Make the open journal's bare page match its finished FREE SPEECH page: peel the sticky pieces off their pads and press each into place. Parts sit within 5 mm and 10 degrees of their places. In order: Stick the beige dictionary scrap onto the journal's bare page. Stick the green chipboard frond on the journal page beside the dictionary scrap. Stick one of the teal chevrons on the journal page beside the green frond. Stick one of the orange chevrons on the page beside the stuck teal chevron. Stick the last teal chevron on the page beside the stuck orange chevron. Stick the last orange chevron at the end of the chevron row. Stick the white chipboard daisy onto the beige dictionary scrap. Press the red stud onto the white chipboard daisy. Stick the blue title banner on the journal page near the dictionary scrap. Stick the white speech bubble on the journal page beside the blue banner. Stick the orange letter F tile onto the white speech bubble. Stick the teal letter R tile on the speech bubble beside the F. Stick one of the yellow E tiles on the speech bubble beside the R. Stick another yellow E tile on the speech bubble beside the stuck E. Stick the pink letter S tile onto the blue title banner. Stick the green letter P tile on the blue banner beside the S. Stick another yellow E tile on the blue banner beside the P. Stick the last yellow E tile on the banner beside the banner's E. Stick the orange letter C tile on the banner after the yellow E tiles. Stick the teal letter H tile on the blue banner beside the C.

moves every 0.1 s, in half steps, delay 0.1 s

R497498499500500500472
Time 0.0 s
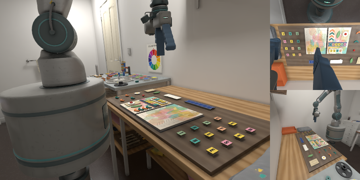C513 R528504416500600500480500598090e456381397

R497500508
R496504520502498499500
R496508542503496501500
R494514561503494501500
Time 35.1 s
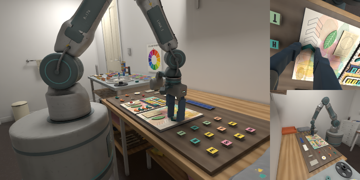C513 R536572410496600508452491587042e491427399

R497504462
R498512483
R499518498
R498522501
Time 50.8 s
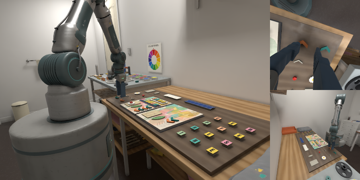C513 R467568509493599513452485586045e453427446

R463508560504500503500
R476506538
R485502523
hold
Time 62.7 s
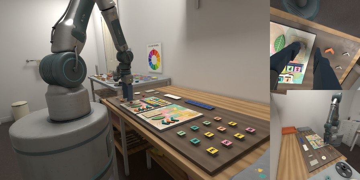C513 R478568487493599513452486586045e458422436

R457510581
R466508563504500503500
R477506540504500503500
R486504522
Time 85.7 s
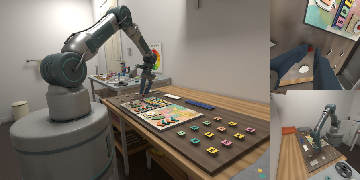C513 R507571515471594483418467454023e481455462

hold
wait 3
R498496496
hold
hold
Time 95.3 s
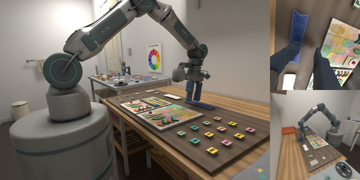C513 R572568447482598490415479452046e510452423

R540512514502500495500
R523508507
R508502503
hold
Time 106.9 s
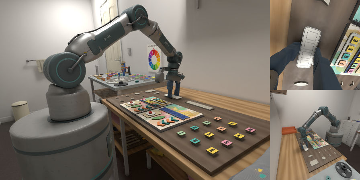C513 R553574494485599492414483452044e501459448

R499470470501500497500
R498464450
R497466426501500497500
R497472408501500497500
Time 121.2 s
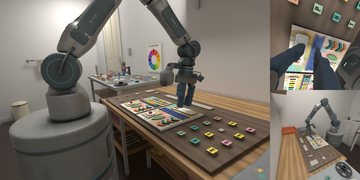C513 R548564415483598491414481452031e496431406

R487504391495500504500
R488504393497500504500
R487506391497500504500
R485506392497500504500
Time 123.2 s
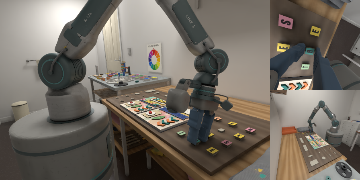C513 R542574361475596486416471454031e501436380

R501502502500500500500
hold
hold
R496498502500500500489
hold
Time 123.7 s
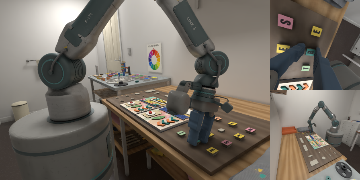C513 R542575361475596486416471454031e502437380

hold
hold
hold
R498496501
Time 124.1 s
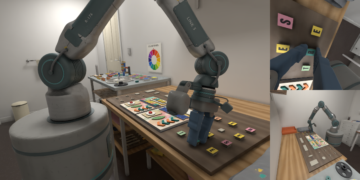C513 R542575361475596486416471454024e502437380

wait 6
R500496504
R503494505
R503486507
R502476513501500497500
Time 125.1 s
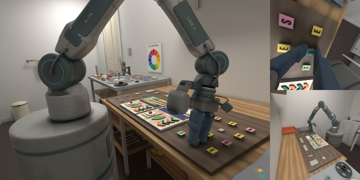C513 R542574361475596486416471454024e502436380

R502468532
R504466554503500496500
R507468579503500496500
R509472596503500496500
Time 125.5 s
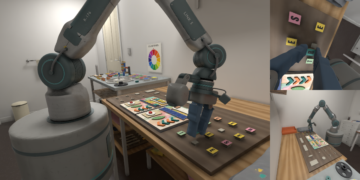C513 R544569369477596487416473453024e498432386

R510480607503500496500
R510484608505500496500
R510490608505500496500
R510494608505500496500
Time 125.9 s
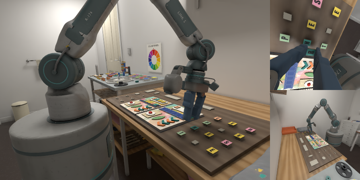C513 R546565388479597488415476453024e497431394

R511498610
R511500610505500496500
R510504607505500496500
R510506602505500496500
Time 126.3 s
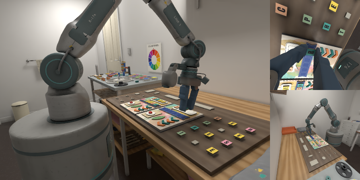C513 R549565410482598489415479452024e497432404

R509510587505500496500
R506512568
R503510543503502496500
R503506525503500496500
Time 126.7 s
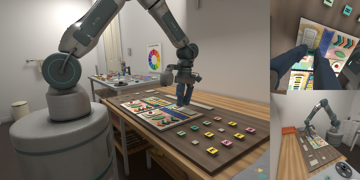C513 R551567428484598491414482452024e498435413

R500502509
hold
R497498499
hold
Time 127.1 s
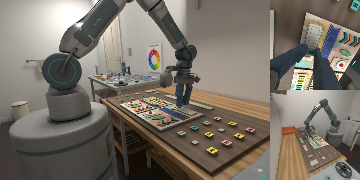C513 R551568432486599492414484452024e498436415

hold
R499498498
hold
R500498496
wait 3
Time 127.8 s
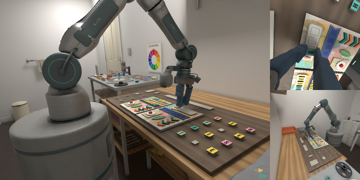C513 R551568431486599492414484452024e498436415

R499508498
R499520498
R499522498
R499516498
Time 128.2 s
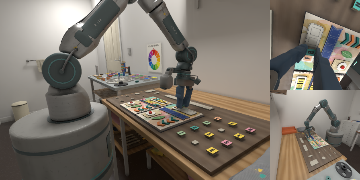C513 R551571431486599492414484452024e500437415

R497508499
R497504499500500500510
R498500501500500500504
hold
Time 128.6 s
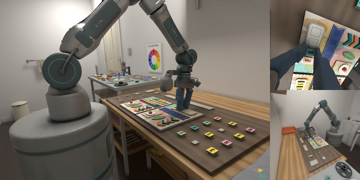C513 R551573431486599492414484452024e501438416

hold
hold
R499500498
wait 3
R499490498
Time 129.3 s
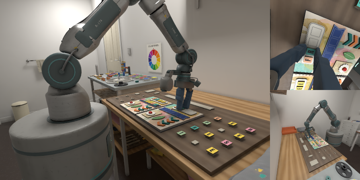C513 R551573431486599492414484452027e501438416

R500484500
R510482506
R520490515
R519502511
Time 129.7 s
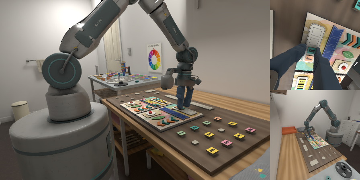C513 R553571432486599492414484452028e500438415

R507514505
R500518500
R497522499
R497522499
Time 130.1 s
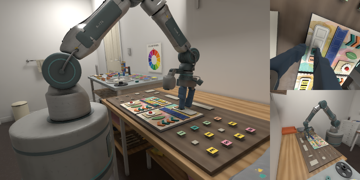C513 R555572433486599492414484452028e502440417

hold
hold
R497494499
R498468496500500500503
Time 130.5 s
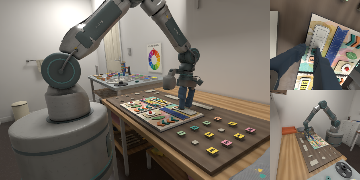C513 R555572433485599492414483452028e502440417

R505456478500500500500
R512460452
R525476423499502503500
R535486403498500505500
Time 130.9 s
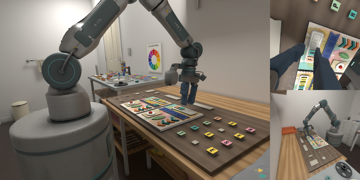C513 R558565425485598492414482452031e501437411

R539494392496500506500
R539498388
R540500390496500502500
R539502388496500502500
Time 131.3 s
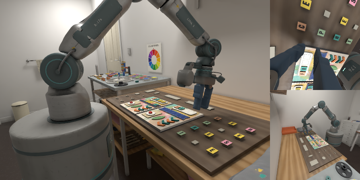C513 R565565406481598491415479453031e505439403

R538506390495500504500
R539508392495500504500
R540510394
R537512398496500502500
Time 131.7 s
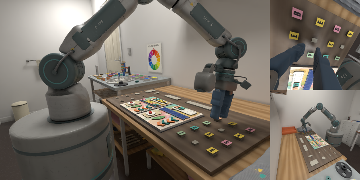C513 R573566383478597489415475453031e511445392

R529514413495500504500
R523514433
R515510457496500502500
R508506476
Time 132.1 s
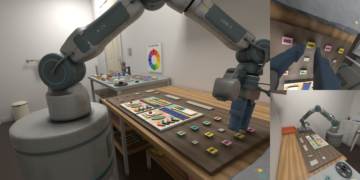C513 R579569366475596487416472454031e517452383

R504502489
hold
hold
hold
hold
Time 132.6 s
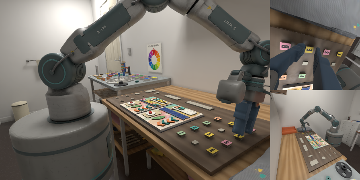C513 R580570364475596487416472454031e518455382

hold
R495498504
R496496506
hold
hold
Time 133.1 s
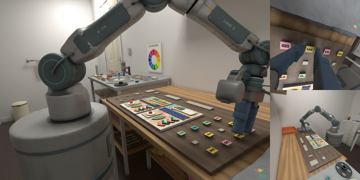C513 R580570364475596486416472454031e518454382

hold
R496508497
R496518497500498500500
R495522498
R496518502
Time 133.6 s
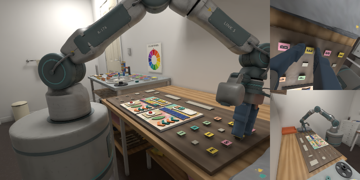C513 R580574364475596486416472453031e519456382

R499508503
R501502502
hold
hold
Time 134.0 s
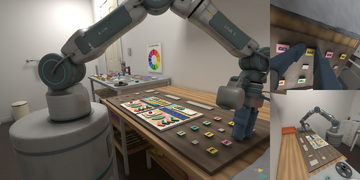C513 R580575364475596486416472453031e519457382

R498498501498500501489
hold
R497498504500500500500
R496496502
hold
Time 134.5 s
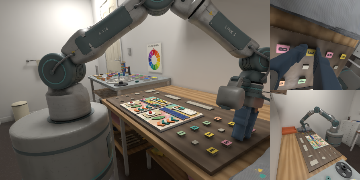C513 R580575364475596486416471453024e520457382

hold
hold
R501496502
R502494504
R501486506
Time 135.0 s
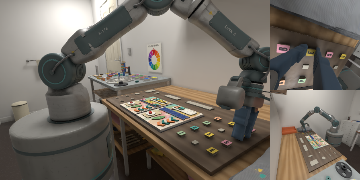C513 R580575364475596486416471453024e519457382

R496478511501500497500
R488468526
R479464544503500496500
R471466568503500496500
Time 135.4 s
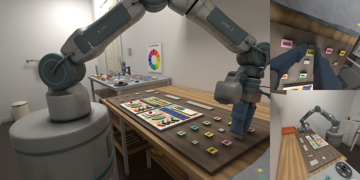C513 R579570369477596487416473453024e516452384

R462472583503500496500
R458478592501500497500
R457484594503500496500
R457488594503500496500
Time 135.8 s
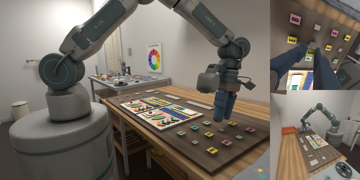C513 R572566384479597488415476453024e511445391

R457492594503500496500
R457496594503500496500
R457500594504500498500
R458504592505500497500
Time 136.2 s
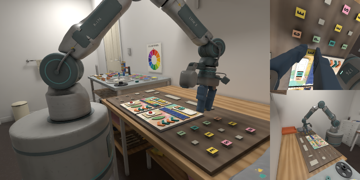C513 R564565404482598489415479452024e505439400

R461506588505500496500
R464508573
R473510558503500496500
R484510537
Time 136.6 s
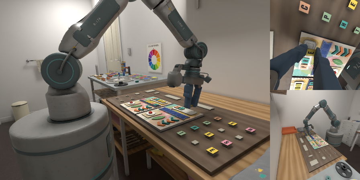C513 R557567421485598490414482452024e501437409

R490506520
R495502509
R496500502502500499500
R497498499
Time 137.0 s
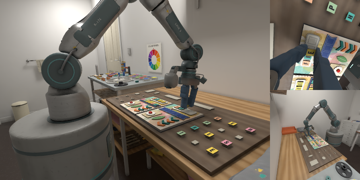C513 R555568425485599491414483452024e501437412

hold
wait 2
R499498498
R500498496
hold
